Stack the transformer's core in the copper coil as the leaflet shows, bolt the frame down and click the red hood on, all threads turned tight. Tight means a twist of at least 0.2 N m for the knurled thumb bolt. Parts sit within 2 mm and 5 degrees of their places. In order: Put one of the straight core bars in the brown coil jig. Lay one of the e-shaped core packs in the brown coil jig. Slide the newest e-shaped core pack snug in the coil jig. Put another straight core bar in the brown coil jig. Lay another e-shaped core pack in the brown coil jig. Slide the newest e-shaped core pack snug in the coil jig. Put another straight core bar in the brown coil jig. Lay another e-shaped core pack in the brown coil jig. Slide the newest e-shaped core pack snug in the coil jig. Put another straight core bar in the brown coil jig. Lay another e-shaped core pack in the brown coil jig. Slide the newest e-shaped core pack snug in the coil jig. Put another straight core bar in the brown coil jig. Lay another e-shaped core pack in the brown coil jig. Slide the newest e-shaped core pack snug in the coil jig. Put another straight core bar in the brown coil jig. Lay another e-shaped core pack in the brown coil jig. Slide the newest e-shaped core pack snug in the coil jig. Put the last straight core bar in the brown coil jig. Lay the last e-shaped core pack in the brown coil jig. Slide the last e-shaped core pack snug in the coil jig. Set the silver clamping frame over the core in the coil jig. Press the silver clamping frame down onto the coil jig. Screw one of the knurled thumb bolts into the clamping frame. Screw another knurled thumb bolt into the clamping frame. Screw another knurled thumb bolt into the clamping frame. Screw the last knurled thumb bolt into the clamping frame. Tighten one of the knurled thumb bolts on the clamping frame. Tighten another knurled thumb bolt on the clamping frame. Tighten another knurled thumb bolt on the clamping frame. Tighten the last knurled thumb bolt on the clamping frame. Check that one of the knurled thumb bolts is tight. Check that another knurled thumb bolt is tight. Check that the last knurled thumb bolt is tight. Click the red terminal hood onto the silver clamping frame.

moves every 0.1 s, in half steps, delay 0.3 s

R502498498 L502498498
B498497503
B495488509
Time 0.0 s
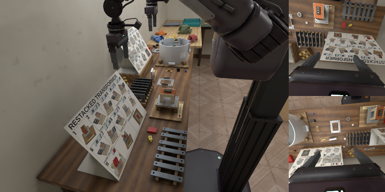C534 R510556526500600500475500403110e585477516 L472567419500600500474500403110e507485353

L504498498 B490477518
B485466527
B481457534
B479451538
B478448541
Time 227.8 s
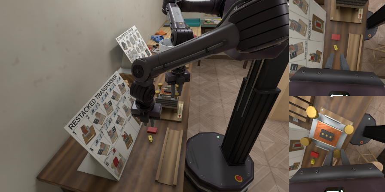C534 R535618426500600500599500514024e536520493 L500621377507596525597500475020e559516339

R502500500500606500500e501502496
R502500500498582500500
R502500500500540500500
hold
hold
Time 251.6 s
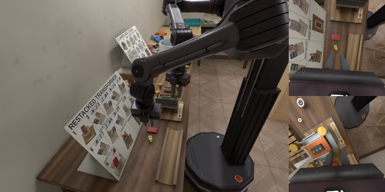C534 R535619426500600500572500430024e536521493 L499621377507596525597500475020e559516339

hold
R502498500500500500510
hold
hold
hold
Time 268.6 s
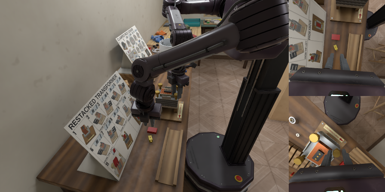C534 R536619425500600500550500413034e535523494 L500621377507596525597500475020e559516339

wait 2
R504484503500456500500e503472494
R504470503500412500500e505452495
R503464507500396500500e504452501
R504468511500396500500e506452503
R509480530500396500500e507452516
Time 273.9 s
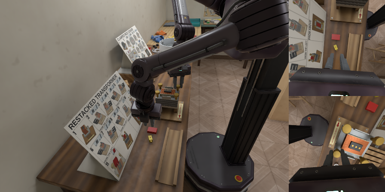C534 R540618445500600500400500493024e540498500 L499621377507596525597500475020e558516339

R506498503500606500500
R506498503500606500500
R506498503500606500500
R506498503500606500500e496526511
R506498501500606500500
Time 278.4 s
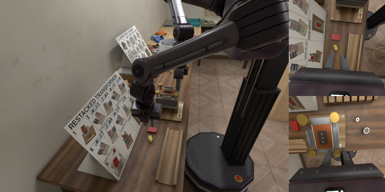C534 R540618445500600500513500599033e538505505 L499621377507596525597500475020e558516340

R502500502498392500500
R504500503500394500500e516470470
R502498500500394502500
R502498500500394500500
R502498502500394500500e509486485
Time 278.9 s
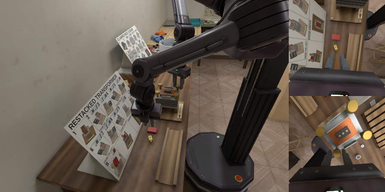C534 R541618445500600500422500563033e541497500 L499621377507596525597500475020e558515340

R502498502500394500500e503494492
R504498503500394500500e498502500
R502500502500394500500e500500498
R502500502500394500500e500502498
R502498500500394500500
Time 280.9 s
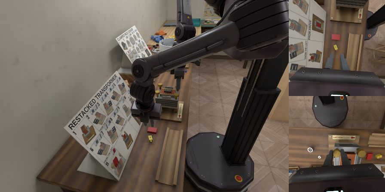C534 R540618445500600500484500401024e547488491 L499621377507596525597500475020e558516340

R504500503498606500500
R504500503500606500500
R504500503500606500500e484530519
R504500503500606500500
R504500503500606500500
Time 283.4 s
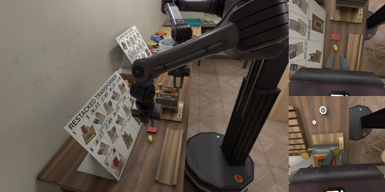C534 R540618445500600500594500467024e535521512 L500621377507597525597500475020e559516339

R504500501500560500500
R502500500500520500500
hold
hold
R502500500500500500510
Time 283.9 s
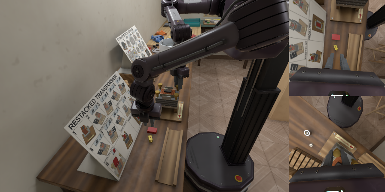C534 R540618445500600500544500410024e535525514 L499621377507597525597500475020e558516339

hold
hold
hold
R502498502500492502500
R503498505500454502500e500486498
R503498505500414500500
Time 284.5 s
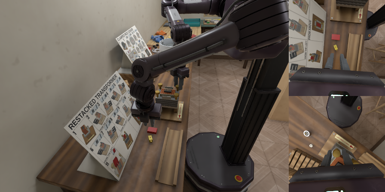C534 R541619445500600500543500410034e535526513 L499621377507596525597500475020e558516340

R502498502500396500500e500470488
R502498500500394500500
R502500500500394500500
R504500503500394500500
R502498502500394500500e502472488
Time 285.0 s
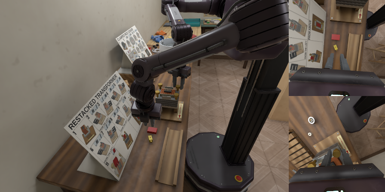C534 R541618445500600500583500445034e535521512 L499621377507596525597500475020e559516339

R502500502500394500500
R502498500500394500500e504468487
R502498500500394500500
R502498502500394500500
R502498502498394500500e507468485
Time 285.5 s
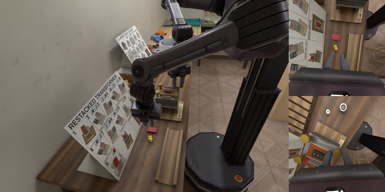C534 R541619445500600500591500542034e536514509 L499621377507596525597500474020e558515340

R502498502498394500500
R504498503500394502500
R504500503500394502500
R502498502500394500500e510470477
R502498502500394500500
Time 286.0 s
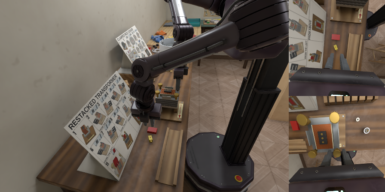C534 R540618445500600500513500599034e538505505 L499621377507596525597500475020e558516340

R502498502500394500500
R502500502500394500500e515472474
R502498502500394500500
R504498501500394500500
R502498502500394500500e509484483
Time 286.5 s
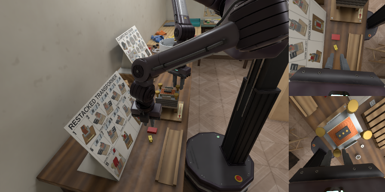C534 R541619445500600500422500563034e541497499 L499621377507596525597500475020e558516340

R502500502500394500500e504492491
R502500502498392500500e500500498
R502498502500394500500e500500500
R502498502500394500500e498502500
R504498501500394500500
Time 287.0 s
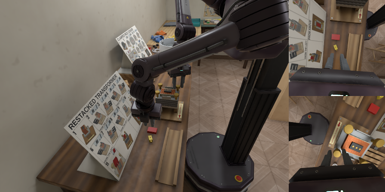C534 R541618445500600500405500467034e544491494 L500621377507596525597500475020e558516340

R502500500500402500500
R502500502500438500500
R502498502500478500500
hold
hold
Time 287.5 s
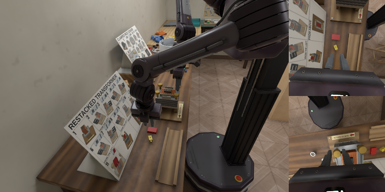C534 R541619445500600500476500403034e546489491 L499621377507597525597500475020e558516340

hold
hold
R502498500500500500483
hold
hold
hold
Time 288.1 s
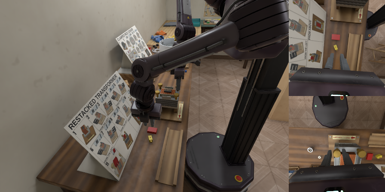C534 R541618445500600500485500401034e546488491 L499621377507597525597500475020e558516340

hold
hold
R502500502500524500500
R502500502500568500500
R502500502500598500500
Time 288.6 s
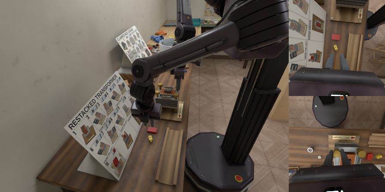C534 R541618445500600500485500401024e546488491 L499621377507597525597500475020e558516340

R502500502500606500500
R502500502500606500500
R504500503500606500500
R504500503500606500500e486530522
R504500503500606500500
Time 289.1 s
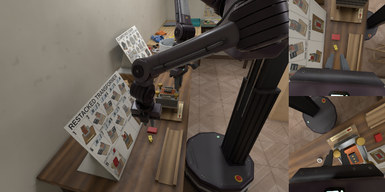C534 R541618445500600500429500430024e543493496 L499621377507596525597500475020e558516340

R504500503500606500500
R504500503500606500500
R504500503500606500500e491530517
R504500503500606500500
R504500503500606500500
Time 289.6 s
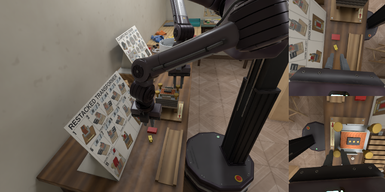C534 R540618445500600500403500523024e539502503 L499621377507596525597500475020e558516340

R504500503500606500500
R504500503500606500500e494530509
R506500501500606500500
R506500501500606500500
R504500501500606500500
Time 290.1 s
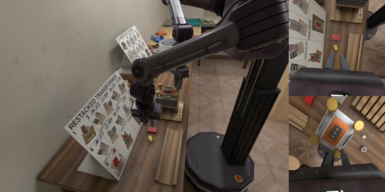C534 R540618445500600500468500595024e536511508 L499621377507596525597500475020e558516339

R504500501500606500500e498524510
R504500501500606500500
R504500501500606500500
R504500501498606500500e499508504
R504500501498606500500e500496500
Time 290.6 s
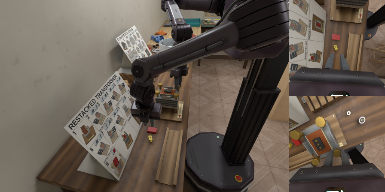C534 R540618445500600500564500577024e535518511 L499621378507597525597500474020e559516339

R504500501500606500500
R504500501500606500500e500504500
R504500501500606500500e498500498
R504500501500606500500 Le493502507
R502500500498608500500e501524506 Le495504505
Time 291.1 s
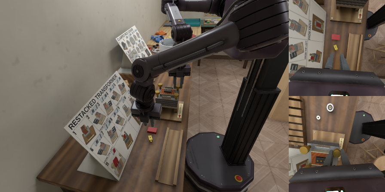C534 R540619445500600500599500486024e535522513 L499621377507596525597500475020e558516339

R502500500498584500500
R502500500500538500500
hold
hold
R502500500500500500510
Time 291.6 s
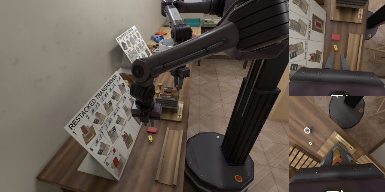C534 R541619445500600500547500412024e535525513 L499621377507597525597500474020e558516339

R502500500500500500509
hold
hold
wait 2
R503498505500494500500
R503498505498456500500
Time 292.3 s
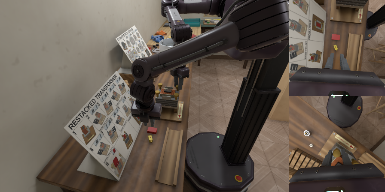C534 R541619445500600500543500410033e535525513 L499621377507596525597500475020e558516339

R502498502498414500500
R502498500500396502500e499476492
R502498500500394502500
R504500501500394500500e501470486
R502500502500394500500
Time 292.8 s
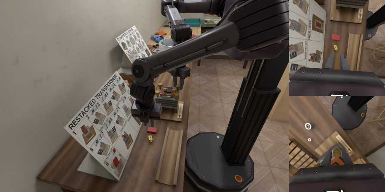C534 R541619445500600500570499429033e535524513 L499621377507597525597500475020e558516339

R502498502500394500500
R504498503500394500500e504470489
R502498502500394502500
R502498502500394502500
R502498502500394500500
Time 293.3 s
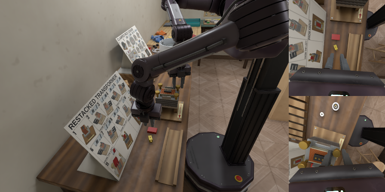C534 R541619445500600500598500522033e536516510 L499621377507596525597500475020e558515340

R502500502500394500500e506468481
R502498500500394500500
R502498502500392500500
R504500503500394500500
R502498502500394500500e510470477
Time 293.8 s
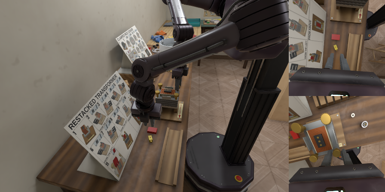C534 R541619445500600500533500595033e537508506 L499621377507596525597500475020e558516340

R502498502500394500500
R502498502498394500500
R504498503498394500500e515470474
R502498502500394502500
R502498500500394500500
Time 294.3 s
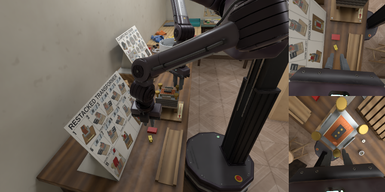C534 R540619445500600500437500577033e540499501 L499621377507597525597500475020e558516340

R502500502500394500500e509486483
R502500502500394500500e506492489
R504498503500394500500e500502500
R502498502500394500500e498502500
R502500502500394500500e498502500
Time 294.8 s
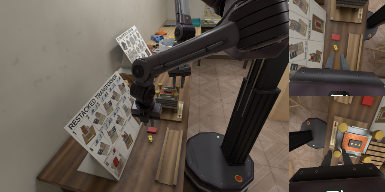C534 R541619445500600500401500487033e544492494 L500621377507596525597500475020e558516340

R502500502500394500500
R504498501500400500500
R502498500500438500500
hold
hold
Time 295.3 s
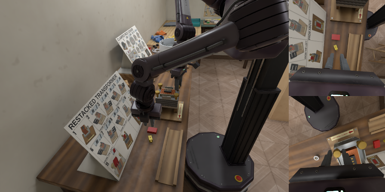C534 R541619445500600500459500409033e545491493 L499621378507597525597500475020e558516340

R501498504500500500500
hold
hold
R502498500500500500484
hold
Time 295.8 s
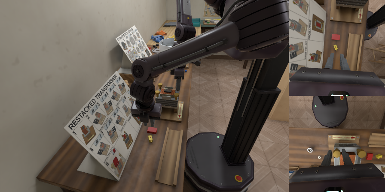C534 R541619445500600500485500401033e546489491 L499621377507597525597500475020e558516340

hold
hold
hold
hold
R502500502498508502500
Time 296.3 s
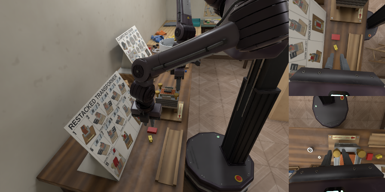C534 R540619445500600500485500401026e546489491 L499621377507596525597500475020e558516340

R502500502498546502493
R502500502500586500500
R504500503500602500500
R504500503500606500500
R504500503500606500500
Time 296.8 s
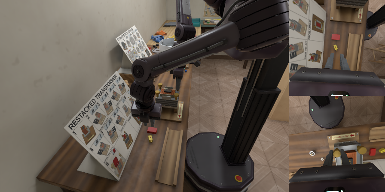C534 R540619445500600500462500408024e545490492 L500621377507596525597500475020e558516340

R504500503498606500500
R504500503498606500500e488528522
R504500503500606500500
R504500503500606500500
R504500503500606500500
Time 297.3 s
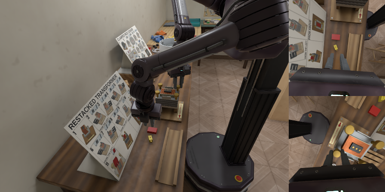C534 R540619445500600500401500483024e540498500 L499621377507596525597500475020e558516340

R504500503500608500500
R504500503500608500500
R504500503498606500500e493530515
R504500503498606500500
R504500501500606500500
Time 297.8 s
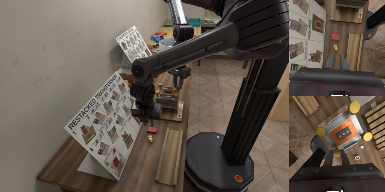C534 R540619445500600500434500575024e537507506 L499621377507596525597500475020e558516339

R504500501500606500500
R504500501498606500500e498528512
R504500501498606500500
R504500501500606500500
R504500501500606500500
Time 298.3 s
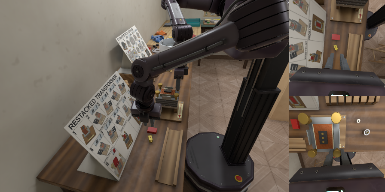C534 R540619445500600500529500596024e536515510 L499621378507597525597500475020e558516340

R504500501498606500500e499516504
R504500501498606500500e500498500
R504500501498606500500
R504500501500606500500e500500500
R504500501500608500500e498496498
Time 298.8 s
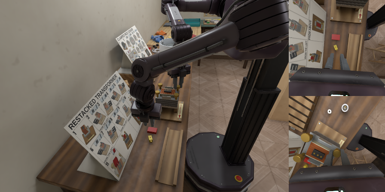C534 R540619445500600500596500527024e535522512 L499621378507596525597500475020e559516339

R504500501498606500500 Le493502507
R504500501498606500500e501522508
R504500501500600500500e500500500 Le495506505
R504500501500562500500
hold
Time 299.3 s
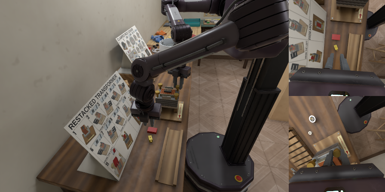C534 R540619445500600500573500432024e535523513 L499622377507597525597500475020e558515340

hold
R502500500500500500500
R502500500500500500510
hold
hold
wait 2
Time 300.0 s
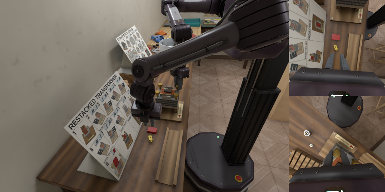C534 R540619445500600500543500410024e535523513 L499621377507597525597500475020e558516339

hold
R503498505500492500500e500492500
R503498505500456500500e500482498
R502498500500416500500
R502498500500396500500
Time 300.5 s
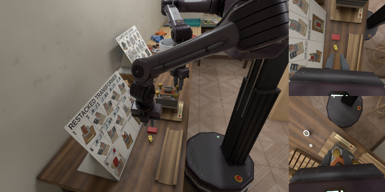C534 R541619445500600500544500410034e535523512 L499621377507596525597500475020e558516339

R502498502500394500500e502470490
R502498502500394500500
R502498502500394500500e503470486
R504500503500394500500
R502500502498394500500e504472487
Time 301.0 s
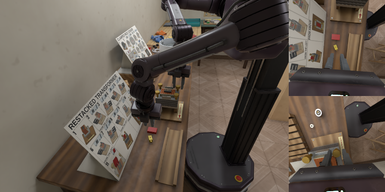C534 R540619445500600500596500472034e536517510 L499621377507596525597500475020e559516339

R502498500498394500500
R502498500500394500500
R502500502500394502500e508470479
R502498502500394502500
R502498502500394500500
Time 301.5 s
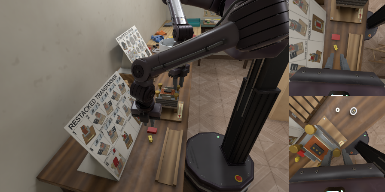C534 R541619445500600500574500567034e537509507 L499621377507596525597500475020e558516340

R502498502500394500500e512468478
R502498502500394500500
R504498501500394500500
R504498501500394500500
R502500502500394500500e515470472
